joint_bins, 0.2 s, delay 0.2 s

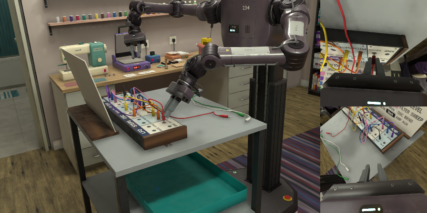R joints 61 96 -54 100 -72 29 -122, 449 -429 208, 32 46 -83, 70 -70 -12, 22. L joints 58 32 -66 85 -45 -46 99, 668 86 80, 67 -11 -74, 17 99 0, 10. Torso joints 783. Base. Camera 1323 942 491, -56 -76 -33, -79 61 -6

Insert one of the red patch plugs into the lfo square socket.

128 127 128 127 127 128 128 52 127 128 126 126 133 129 125 1 128 128 128 128
